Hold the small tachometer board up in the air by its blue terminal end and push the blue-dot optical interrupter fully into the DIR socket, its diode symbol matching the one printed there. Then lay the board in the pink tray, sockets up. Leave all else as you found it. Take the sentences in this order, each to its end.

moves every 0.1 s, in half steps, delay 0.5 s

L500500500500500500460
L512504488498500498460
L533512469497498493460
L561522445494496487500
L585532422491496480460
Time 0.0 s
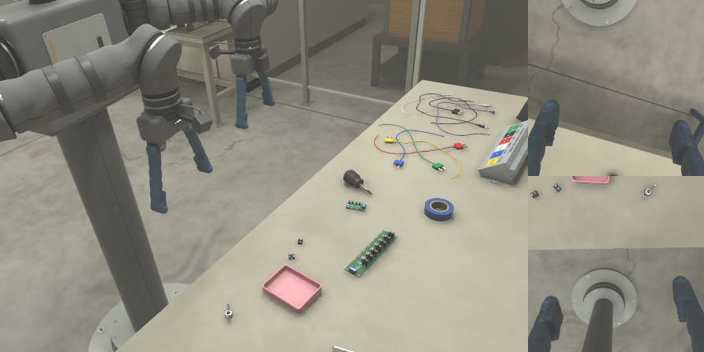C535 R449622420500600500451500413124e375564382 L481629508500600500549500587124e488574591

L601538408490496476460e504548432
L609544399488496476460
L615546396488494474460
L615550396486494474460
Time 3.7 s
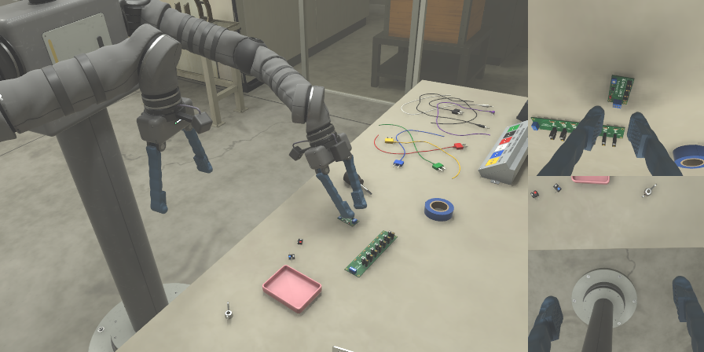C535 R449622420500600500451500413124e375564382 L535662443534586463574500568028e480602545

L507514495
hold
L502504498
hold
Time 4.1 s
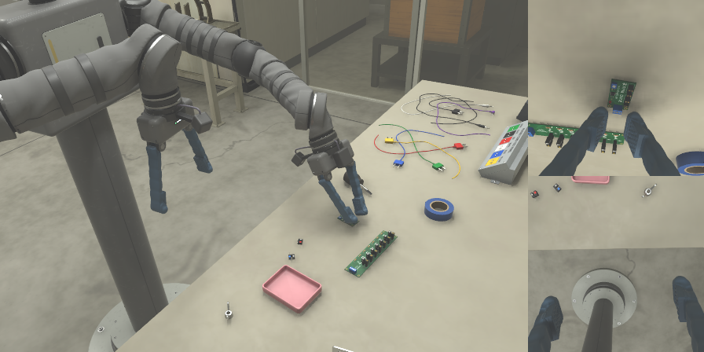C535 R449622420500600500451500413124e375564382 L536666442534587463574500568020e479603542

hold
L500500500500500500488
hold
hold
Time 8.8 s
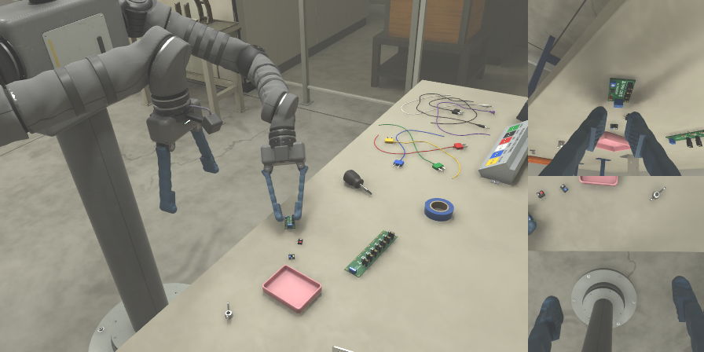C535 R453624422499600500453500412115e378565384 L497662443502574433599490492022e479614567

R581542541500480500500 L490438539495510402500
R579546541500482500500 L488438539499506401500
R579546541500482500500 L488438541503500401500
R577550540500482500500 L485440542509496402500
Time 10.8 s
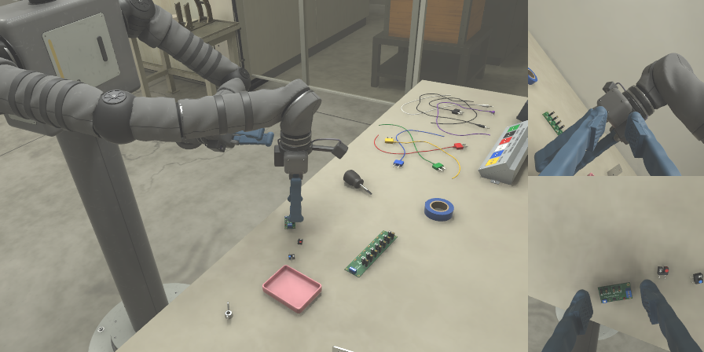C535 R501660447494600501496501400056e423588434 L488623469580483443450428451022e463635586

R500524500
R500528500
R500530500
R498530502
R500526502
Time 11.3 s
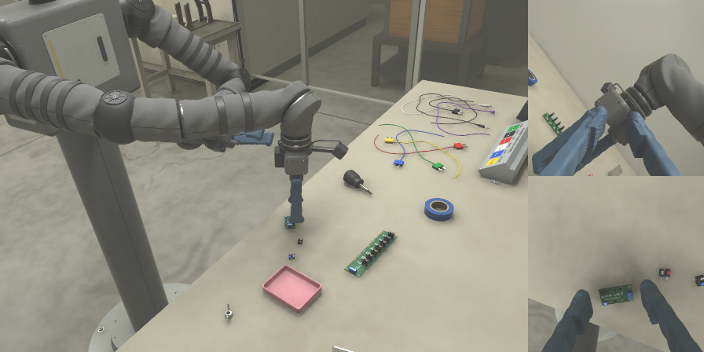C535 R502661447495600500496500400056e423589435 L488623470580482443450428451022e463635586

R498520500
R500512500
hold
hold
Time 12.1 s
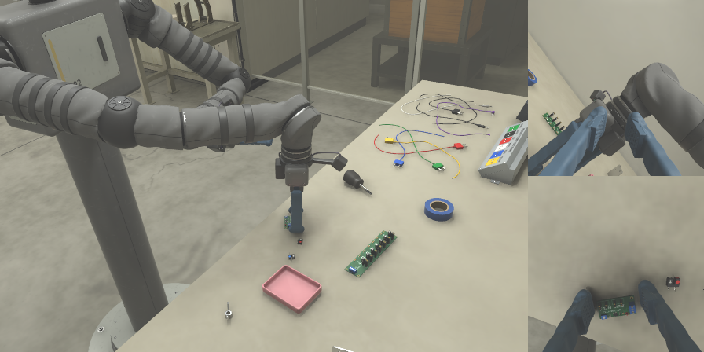C535 R502668448495600500496500400052e423592437 L489623470580482443450428451022e463635586

hold
hold
hold
R500500500500500500493
hold
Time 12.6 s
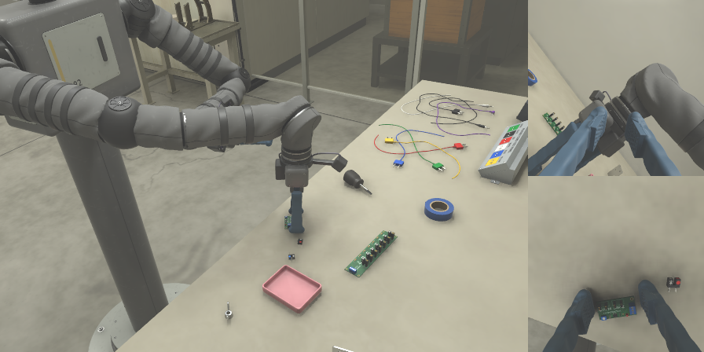C535 R502669448495600500496500400048e423592437 L489623470580482443450428451022e463635586

R500500500500500500504
hold
hold
hold
hold
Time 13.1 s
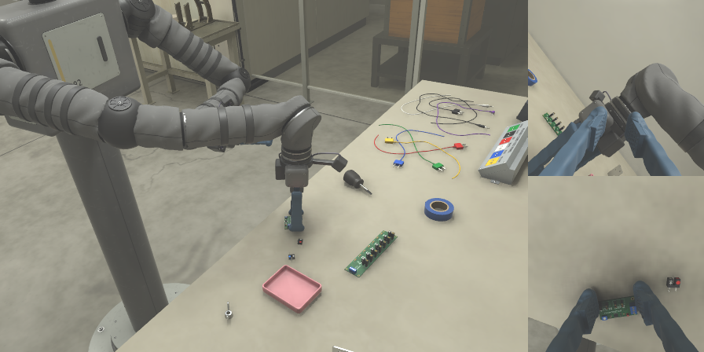C535 R502669448495600500496500400040e423592437 L489623470580482443450428451022e463635586

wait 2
R502478500505502497500 L505498495
R504454503509508491500 L512496490
R510426504521514485500 L519494485
R513406506531522481500 L523492481
R521388509542528476500 L525492480
R528374512548532475500 L528492478
R532364517555534474500 L530494478
R535360520557534474500 L532494479
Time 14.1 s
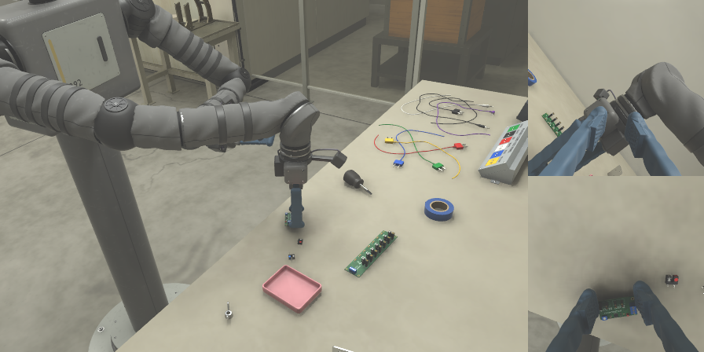C535 R502666448496600501495501400040e422592435 L489623469580482443450428451022e463635585

R533364521556534476500 L529494480e517484484
R527372522556530480500 L527496482
R514394528549526483500 L525496484
R499416530543520486500 L522496487
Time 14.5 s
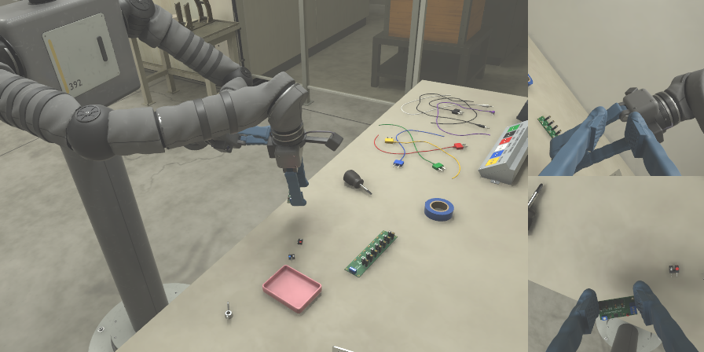C535 R505651449509598519483521404040e416588421 L493622466580482443450428451022e464634583

R492448523530512490500 L516498490
R494474513
hold
R500498502502500500500
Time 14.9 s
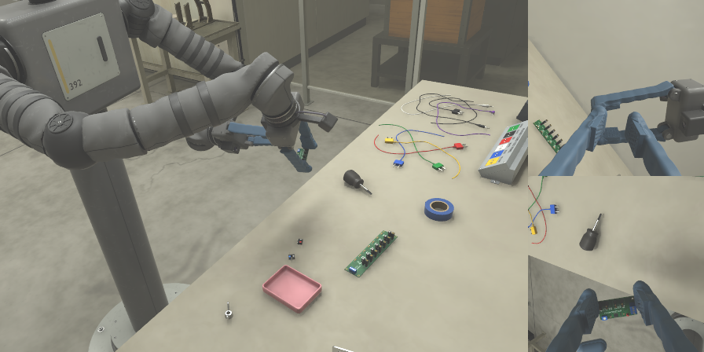C535 R510627453529584546470554421040e411587412 L498621462580482443450428451022e467632581

hold
hold
L505500495
L512498490
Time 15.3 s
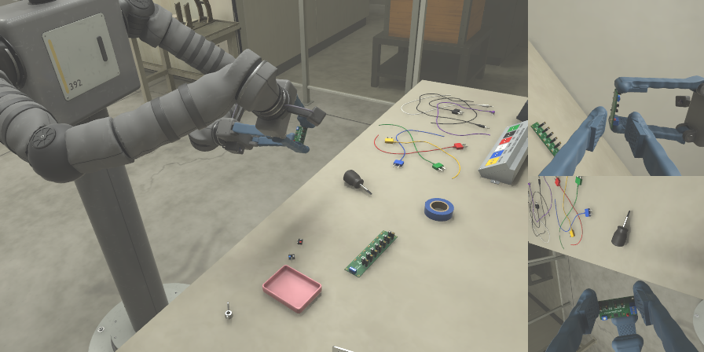C535 R510618456536574557468567433040e406589406 L501621461580482443450428451022e468631579

L519498485
L521496485502500502500
L521496483
L521496485
L519496485500500500500
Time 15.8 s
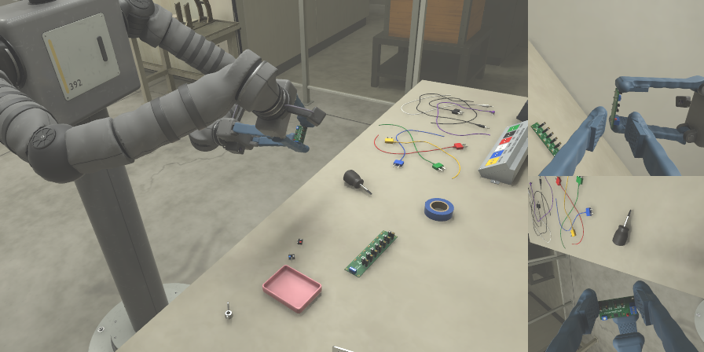C535 R509618456536574557468567433040e406589406 L501621461580482443450428451022e468631579

L514496488
L509498491
hold
hold
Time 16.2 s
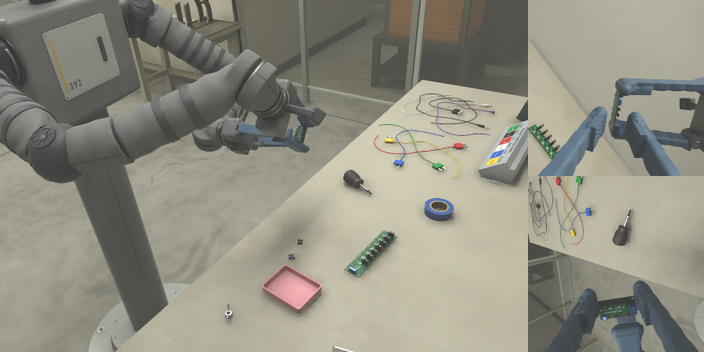C535 R509618456536574557468567433040e406589406 L504620458581483443451428451022e469630577

hold
L500500500500500500478
hold
hold
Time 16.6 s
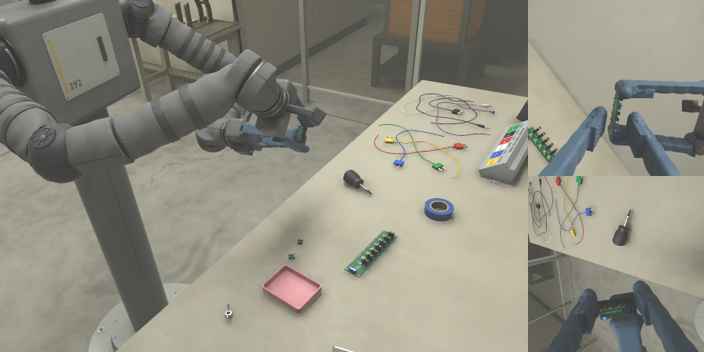C535 R510618456536574557468567433040e406589406 L506619456581483443450428451022e469629575

hold
hold
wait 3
R500500502500500500511
hold
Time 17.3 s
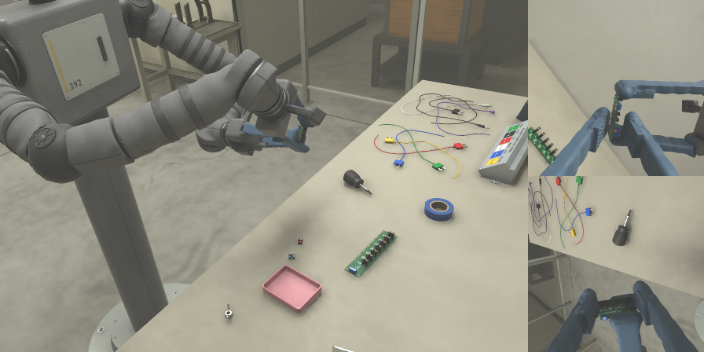C535 R510618456536574557468567433041e406589406 L507619456581483443450428451010e470629575

hold
R500500500
hold
hold
R513488480500500500477
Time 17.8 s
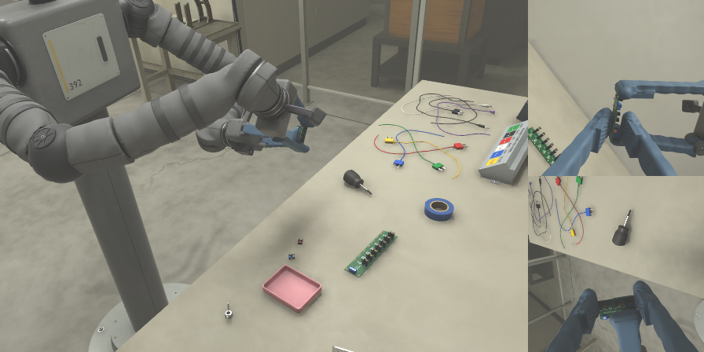C535 R510618456536574557468567433040e406589406 L507619456581483443450428451010e470629575

R526478462496496497500
R535474445485484492500
R530482438472468486500
R519500428459450479500
R504520420451438476500
R490542418447430474500
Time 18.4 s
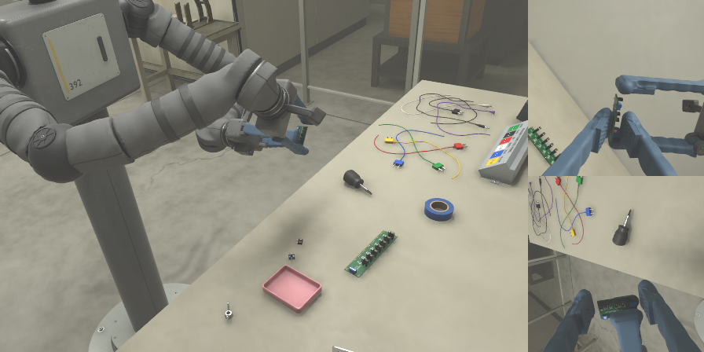C535 R510618456536574557468567433052e406589406 L507619456581483443450428451010e470629575

R478558422447424476500
R471568429447422478500
R465574436448418482500
R462580442450416484500
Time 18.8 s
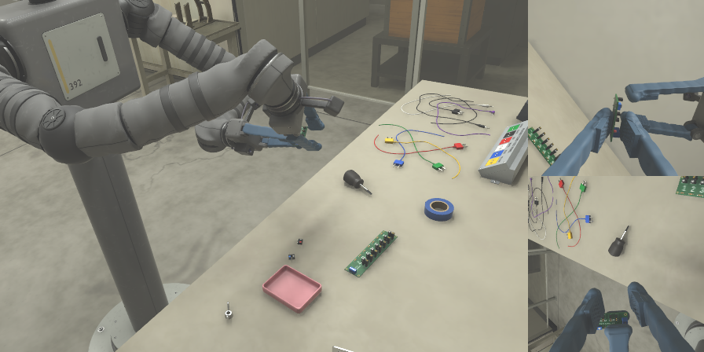C535 R514615448534577554478563425029e411583412 L507619456581483443451428451010e469629575

R462584446453416489500
R461586451455414491500
R460586455456414495500e494526499
R460588459460412498500
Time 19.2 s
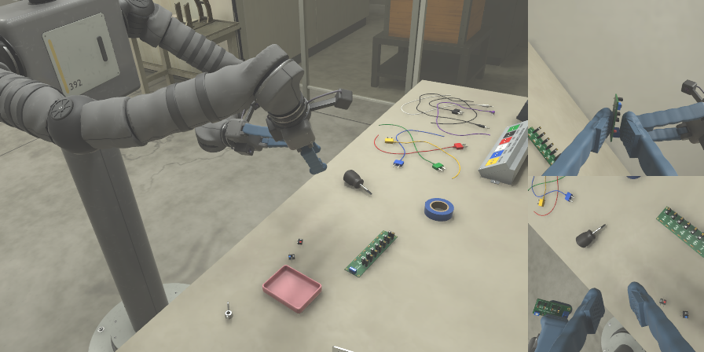C535 R512622434526587542523536410029e413581414 L507620456581483443450428451010e470629575

R463588462462410500500
R466590468465410505500
R470590473467412507500
R477582480472420510500
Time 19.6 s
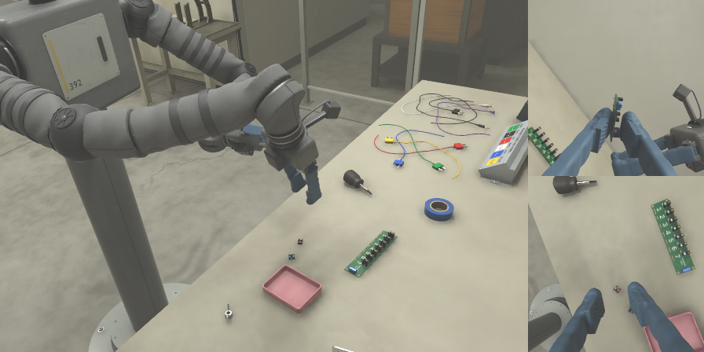C535 R507633426519594530560513421029e413585414 L507619456581483443450428451010e470629575

R484572485476432508500
R491548491485454508500
hold
hold
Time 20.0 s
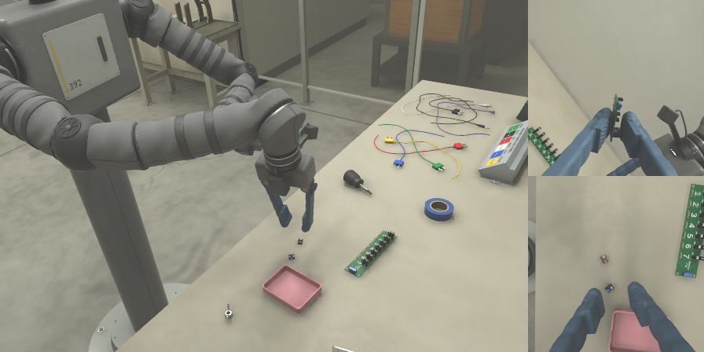C535 R501649419508599513593497462029e412590415 L507619456581483443450428451010e470629575

R500502500
hold
hold
R500508500500502498492
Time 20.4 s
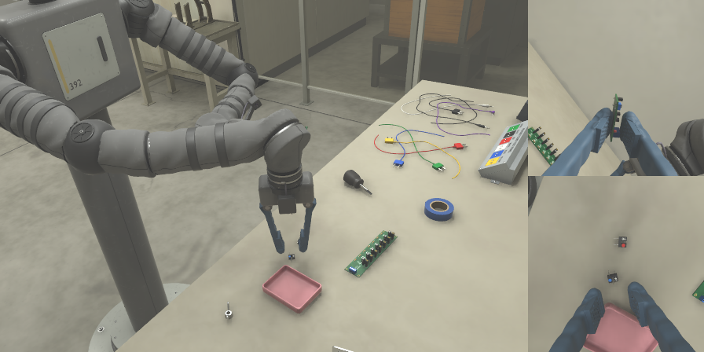C535 R498661417501600502600499501029e414595419 L507619456581483443451428451010e469629575

R500516500500504498500
R500526500500506500500
R500528502500508500500
R500530502
R500530500
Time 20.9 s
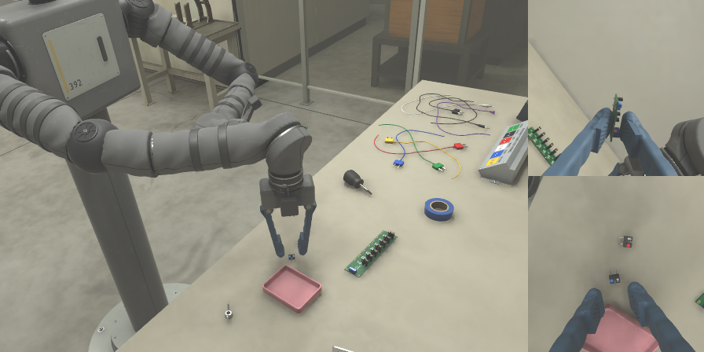C535 R497662416500600500600500505029e414595420 L507620456581483443450428451010e470629575

R500526500
R502520502
R500512500
hold
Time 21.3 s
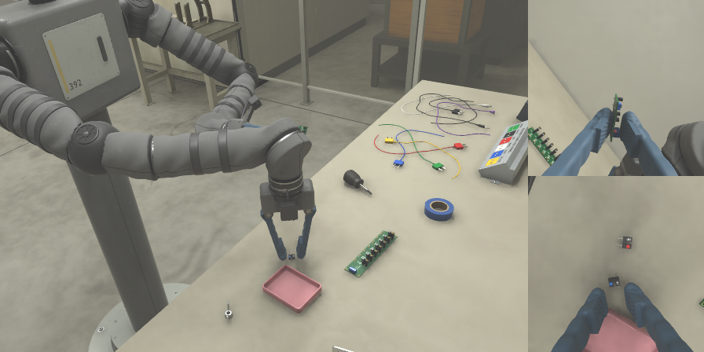C535 R497665416500600500600500503021e414596421 L507619456581483443450428451010e470629575

hold
R500506500500500500490
R500506500500500500490
R500506500500500500490
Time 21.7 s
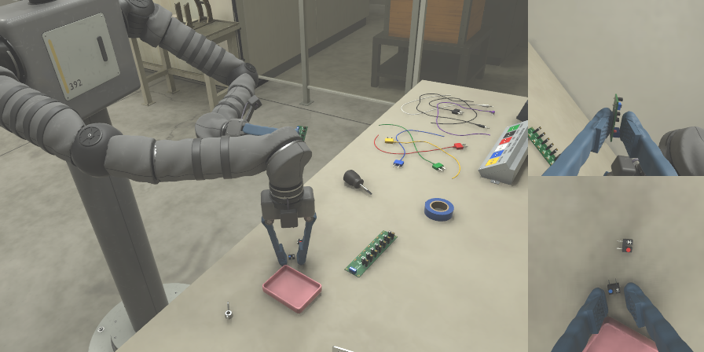C535 R497670417500600500600500501021e414598422 L507619456581483443450428451010e470629575

hold
hold
R500504500500500500495
hold
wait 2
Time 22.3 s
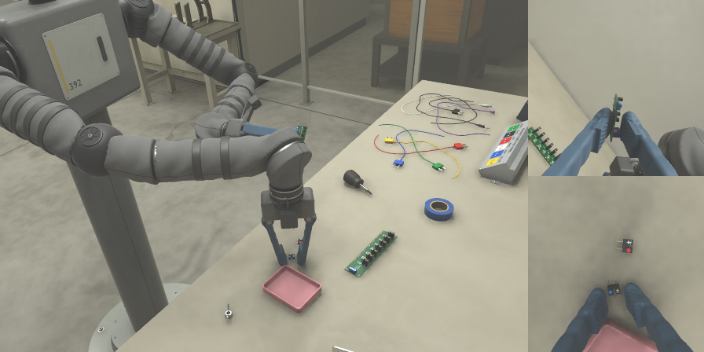C535 R497670417500600500600500501020e414598422 L507619456581483443450428451010e470629575

hold
R500482500502506498500 L498498500498508498500
R500462502505514497500 L496494501496518497500
R499440508513532494500 L494490501493526495500
R495428517522550491500e466486442 L492486501493534493500
R492424525532568491500 L490484500491538491500
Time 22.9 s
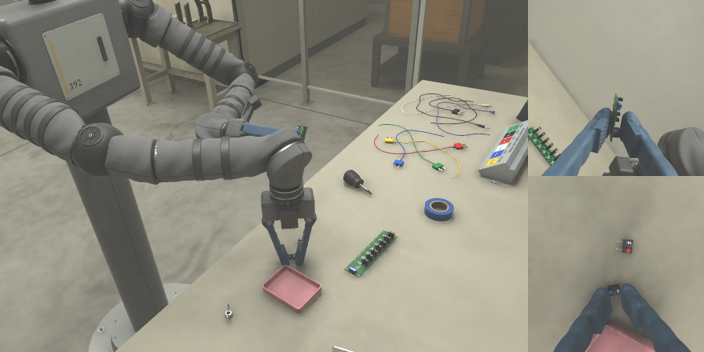C535 R498670417500600500600500501012e414598422 L507619456581483443450428451010e470629575

R489420535538578492500 L488484500491542491500e530442557
R487418543543584495500 L488482502491546491500
R487418547547584497500 L488482502491548491500
R486418550550584502500 L488482502493548491500
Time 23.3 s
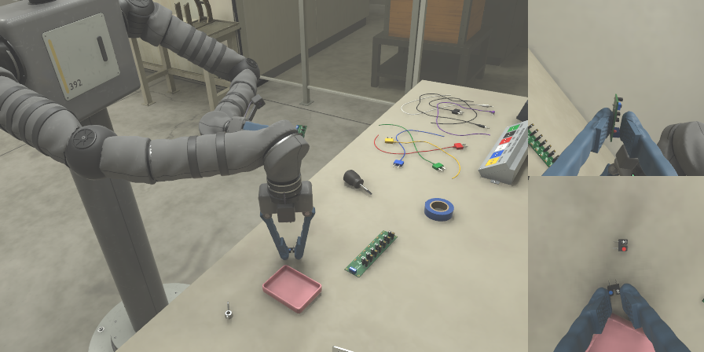C535 R497664417502600503600498492012e413597420 L506619456575480437445428457010e471627579

R486420552554582504500 L486484502493548491500
R486420554555580509500 L486484502493548491500
R486420554559578513500 L485486504493550491500
R485420556560576517500 L485486504495550491500
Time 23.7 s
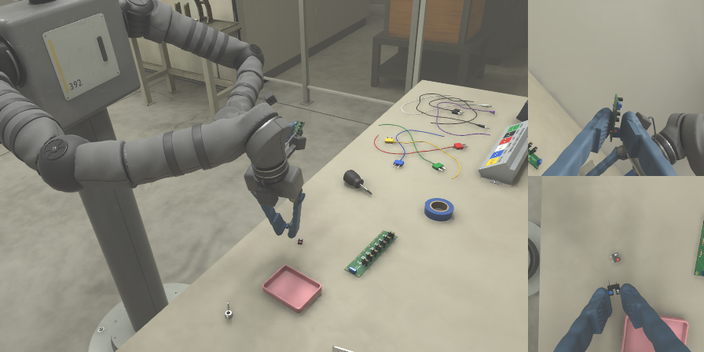C535 R496653422511598517590497457012e406596409 L504616456561474425435429472010e475619587

R485420556562574520500 L485486504497550491500
R485422556563570524500 L485484504497550491500
R485422556567568527500 L485484506497550493500
R485422558568564531500 L483484505497550493500
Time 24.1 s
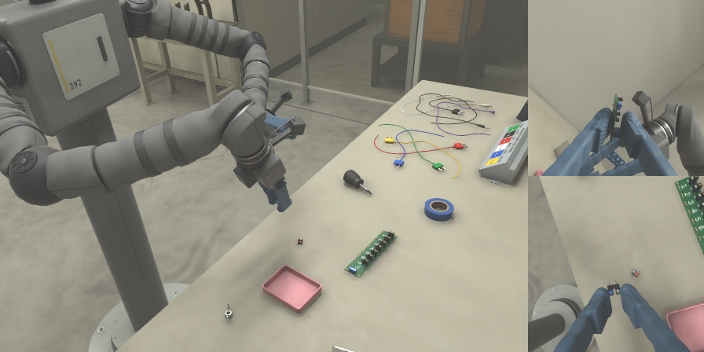C535 R494641430522591535562515423012e398596401 L502613457538468413427432493010e478611594

R485422556570560533500 L483484505499550494500
R485422558569556535500 L483484505499550492500
R487424559571554537500 L485484506499550492500
R487424559573550540500 L483484505499548492500
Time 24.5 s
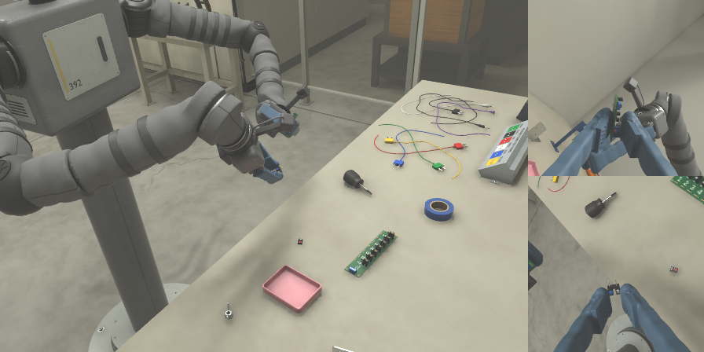C535 R491627440533578553519550415012e390596395 L500610457509464407425436517010e481604595

R487424561574546542500 L485484506501546492500
R489426561576540544500 L485486506501544492500
R491430561574536544500 L487488506503540492500
R498442554569530541500 L489490504503536494500
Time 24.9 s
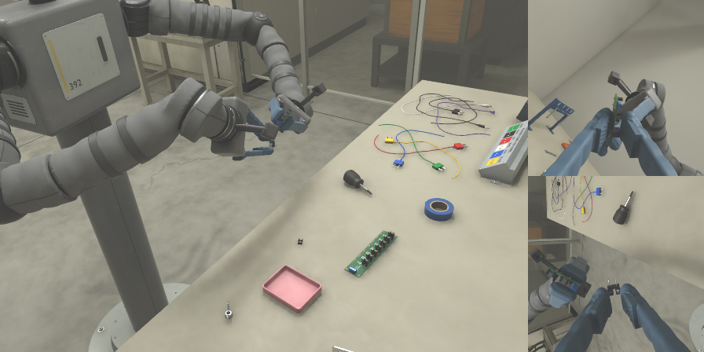C535 R489616448539564566486575435012e384596391 L498608458486463408429439535010e484596590

R505456549559522535500 L491492505503530494500
R507474533541514525500 L493494503501520496500
hold
hold
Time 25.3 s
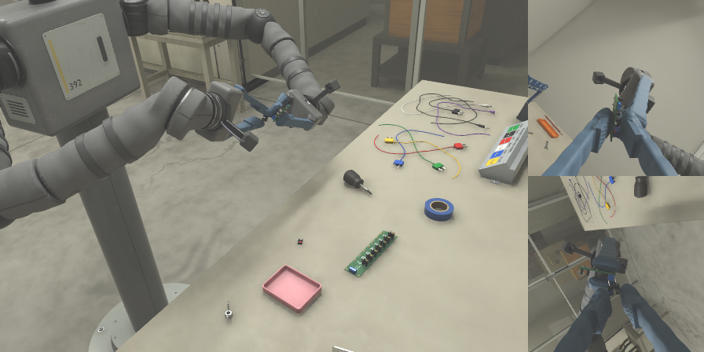C535 R487603458546544577452585481012e380598389 L495605459459464416439442554010e487592582

hold
hold
R503504496500502500500
R507508495500504500500
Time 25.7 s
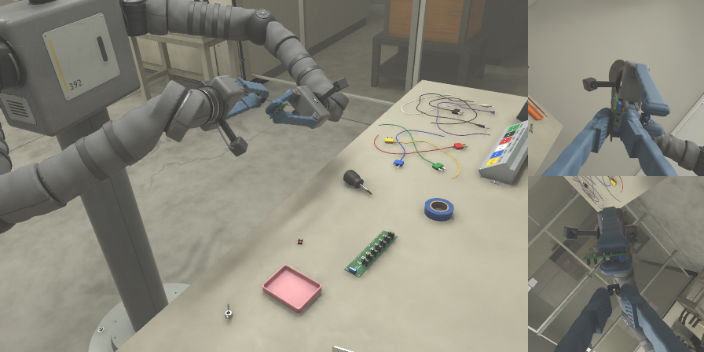C535 R487596466549528582436576512012e378600389 L494604460446467423446443562010e488591574

R509512491500506500500
R511512492500506500500
R510512489498506500500
R509510491
R507508493
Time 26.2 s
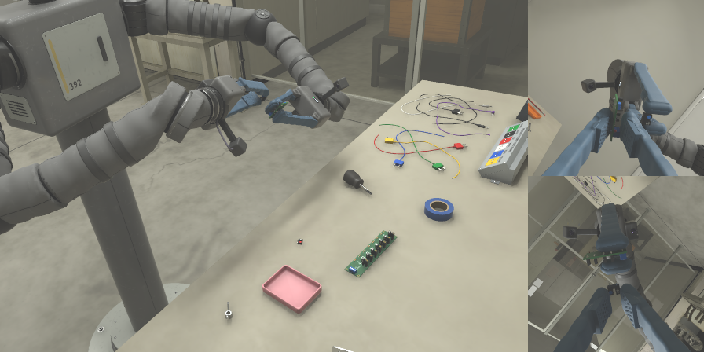C535 R488596466549527582435575514012e378601389 L494604460445467423447443563010e488591573

hold
hold
hold
hold
